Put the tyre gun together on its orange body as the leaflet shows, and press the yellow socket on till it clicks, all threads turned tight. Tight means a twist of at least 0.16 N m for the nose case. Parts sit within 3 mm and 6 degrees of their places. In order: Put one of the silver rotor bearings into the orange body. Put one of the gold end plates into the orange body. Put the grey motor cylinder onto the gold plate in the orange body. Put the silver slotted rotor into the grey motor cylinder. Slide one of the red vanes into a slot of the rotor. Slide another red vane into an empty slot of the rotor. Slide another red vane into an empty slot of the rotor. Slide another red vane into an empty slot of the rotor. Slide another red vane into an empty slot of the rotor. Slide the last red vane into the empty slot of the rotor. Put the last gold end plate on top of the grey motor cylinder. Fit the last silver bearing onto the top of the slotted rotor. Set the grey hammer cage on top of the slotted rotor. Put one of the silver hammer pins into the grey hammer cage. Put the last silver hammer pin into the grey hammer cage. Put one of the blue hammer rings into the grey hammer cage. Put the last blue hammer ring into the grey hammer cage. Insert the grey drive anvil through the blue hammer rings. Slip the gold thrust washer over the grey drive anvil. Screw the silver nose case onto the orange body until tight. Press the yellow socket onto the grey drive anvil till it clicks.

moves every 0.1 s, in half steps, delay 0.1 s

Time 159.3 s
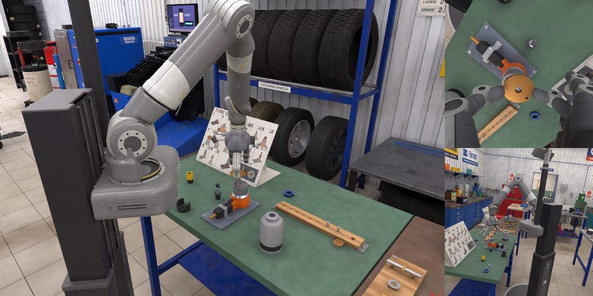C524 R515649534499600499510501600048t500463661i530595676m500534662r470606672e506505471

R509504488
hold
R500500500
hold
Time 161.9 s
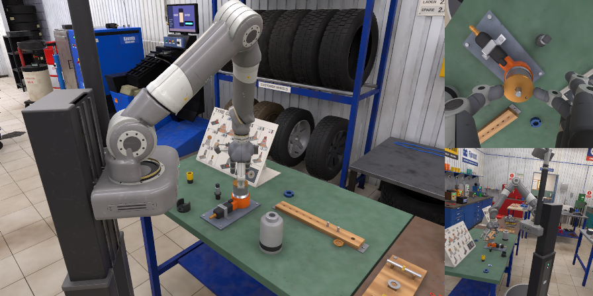C524 R517658531498600500504500600052t500460664i530595676m500536666r470605672e511510471

Ri500514492r500508495
Rr500507495
R500494500r500506496
R500486500
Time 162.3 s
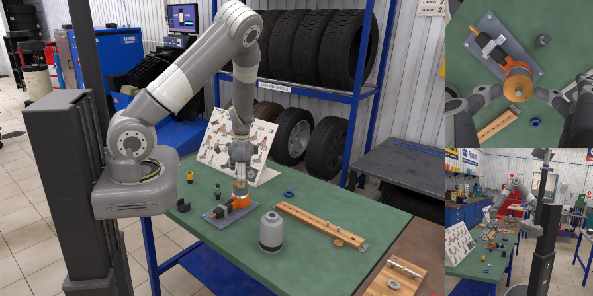C524 R517658531498600500504500600056t500458667i530610668m500538668r470613667e511510471

R500476500i500506496m500501500r500505496
R500472500i500510493
R500474500i500510492m500501500r500505496
R500478498i500507494r500505495
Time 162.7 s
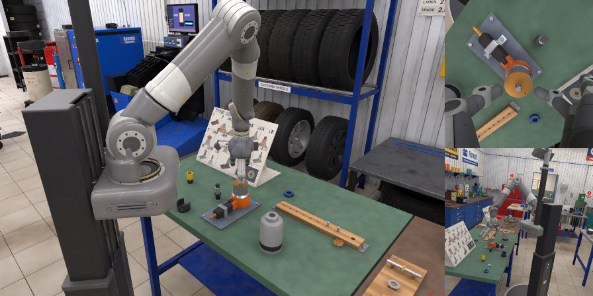C524 R517653531498600500504500600056t500459666i530616664m500539668r470618663e509507469

R500488498t500499500i500504496r500505496
Ri500503498r500505496
hold
Rr500503497
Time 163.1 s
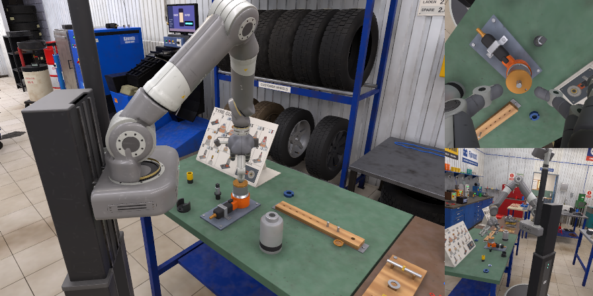C524 R517650531498600500504500600057t500459666i530624657m500539668r470622660e508506468

R498498502t500502497m500496494
R488494507t500510493m500493495
R473490515t500504498i500499501m500495499r500499501
R453494526500502498500t500499499i500500499m500499497r500501500
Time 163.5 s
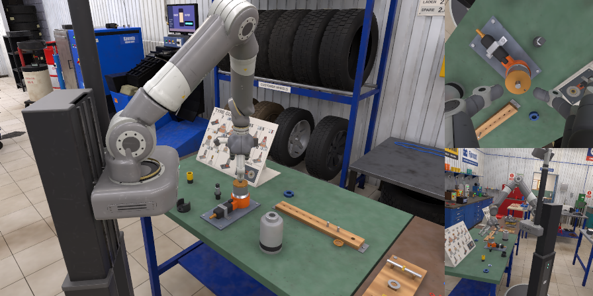C524 R516649532498600500504500600050t500462663i530624657m500535663r470624657e507505468

R434500537t500505497m500499497
R422504545500502500500t500501496
R418508550t500502498m500498499
R414512550500502500500t500500499m500496499
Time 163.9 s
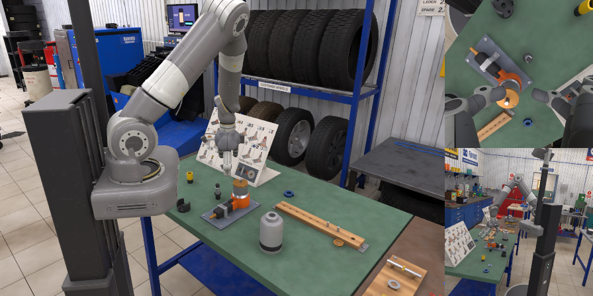C524 R502649540499600500506500600043t500466658i530620661m500532661r470624657e502504476

R414514550500504500500t500501500e479512559
R414516548t500503500m500499500
R416520548502504500500t500506499i500503497m500494498r500499501
R416522548t500502500i500505495m500499500r500501499
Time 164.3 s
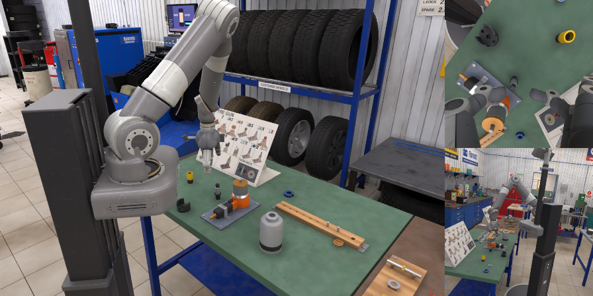C524 R483652551499600500508500600039t500467658i530619662m500529660r470624658e497507490

R416522548500502500500t500502500i500505496m500496499r500499500
R418524548500502500500t500500501m500502501r500501499
R418528546502504500500r500503497
R418530546i500504496r500503497
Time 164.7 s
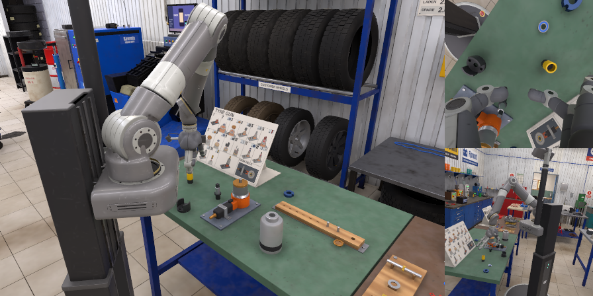C524 R464658562499600499510501599033t500470658i530621660m500526659r470621660e489512505

R418532546502502500500r500504496
R422540545500502498500e459546560
R428546543500502498500i500504496e459550558
R440550535502502500500
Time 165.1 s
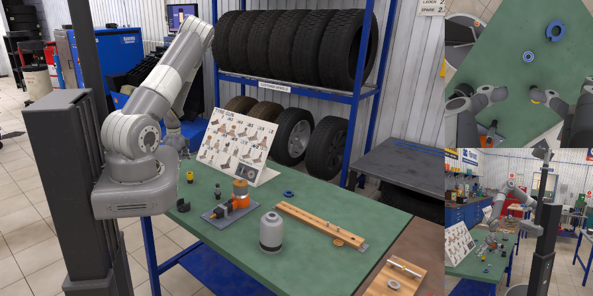C524 R446666573500600499513501599035t500469658i530621660m500528660r470621660e480521519

R457548524
R475538513
R490526506
R500512500502502500500
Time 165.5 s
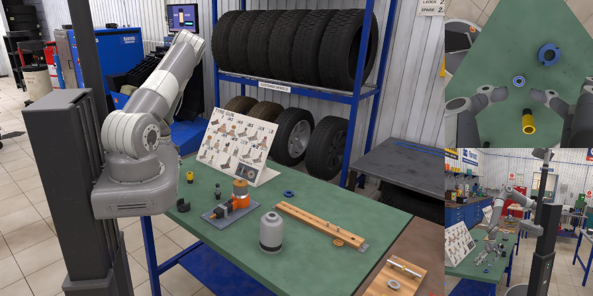C524 R436676579500600499514501599035t500470658i530622660m500528660r470621660e473531529

hold
hold
R500500500
R500502500
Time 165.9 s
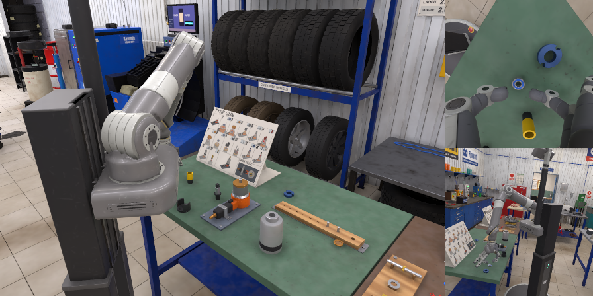C524 R436678579500600500515500599035t500470658i530622660m500528660r470621660e472531529

R500510500
R500518498500498500500
R500522498
R500520500
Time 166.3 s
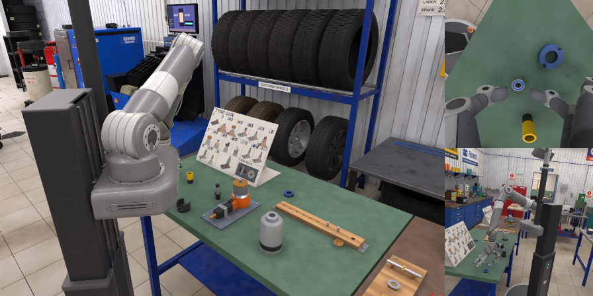C524 R436680579500600500514500599035t500470658i530622660m500528660r470621660e472533530

R500516500
R502512500
R500510500
R500506500
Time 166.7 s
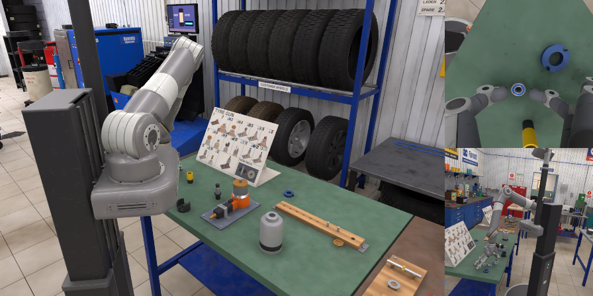C524 R436684579500600500514500599035t500470658i530622660m500528660r470621660e471536531

hold
R500500500
Rt500505500i500503497m500495500r500504497
hold
Rt500505500m500495500
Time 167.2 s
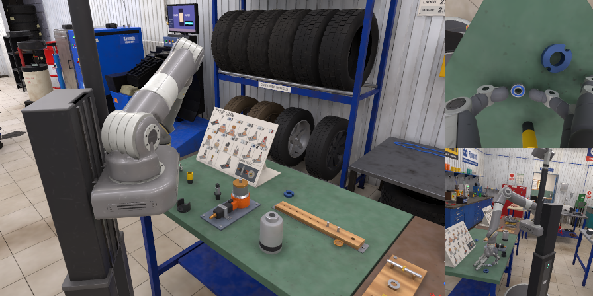C524 R436685579500600500514500599033t500470658i530621660m500527660r470622660e471536532

Rm500495500
Rt500503500m500495500
Rm500495500
Rt500504499m500495500
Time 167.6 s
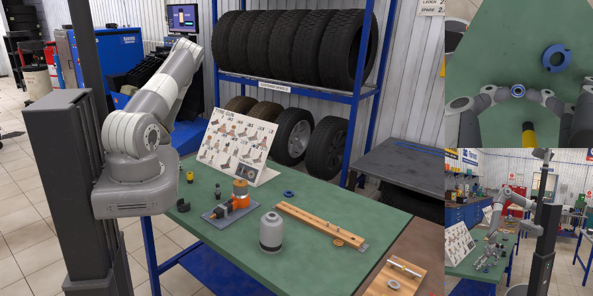C524 R436685579500600500514500599022t500475658i530621661m500521660r470625657e471536532

Rt500500499m500499500
Rt500501498i500503497m500497498r500498502
Rt500502498i500499500m500495497r500494505
Rt500504498i500498502m500494497r500493506
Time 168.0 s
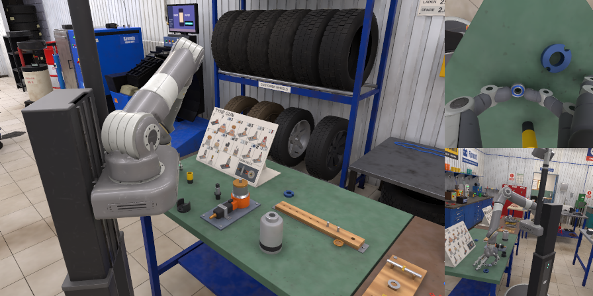C524 R436685579500600500514500599020t500476658i530620661m500519660r470624658e471536532

Ri500497502r500492506
Rt500505498i500497502m500493497r500492506
R500498500t500506498i500496503m500492497r500492506
R500494498i500497502r500492505
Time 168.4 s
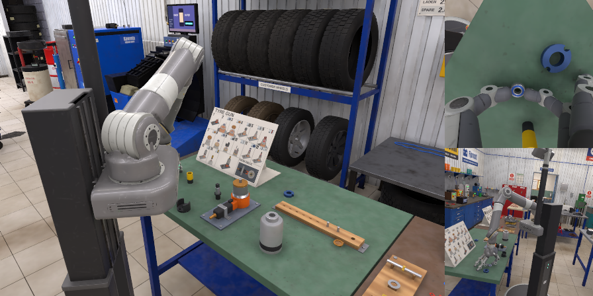C524 R436685579500600500514500599019t500476658i530613667m500519660r470614666e471536532

R500492498i500497502r500492505
R500490500i500498501r500492505
R500486500m500491496r500492505
R500482500r500493504
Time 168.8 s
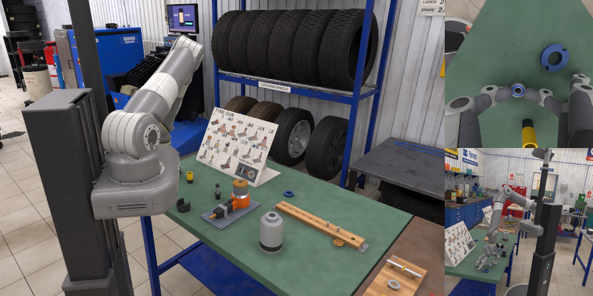C524 R436683579500600500514500599019t500476658i530605672m500519660r470604672e471535531

R500480498
R500486498
R500494500
Ri500504497r500498501
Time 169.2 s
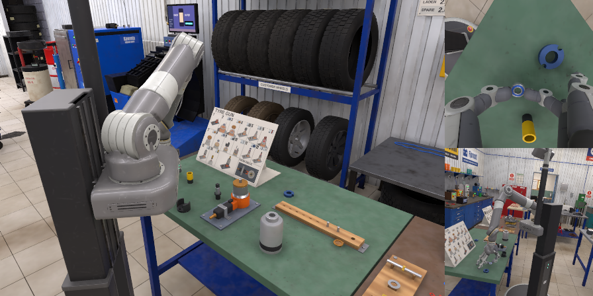C524 R436679579500600500514500599019t500476659i530603673m500519660r470599675e472532530

hold
hold
R504484496
R510468492
R527454483
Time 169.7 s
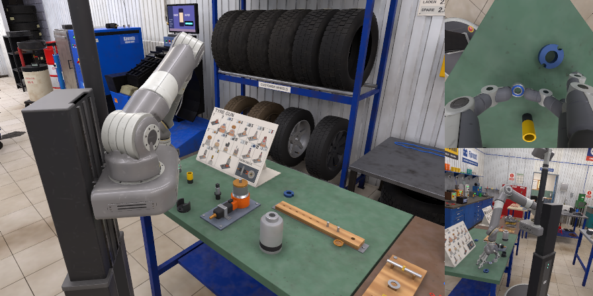C524 R436678579500600500514500599019t500476659i530601674m500519660r470597676e472531529

R545448474
R564448465
R574454457e555458440
R578460453500500502500e557464439
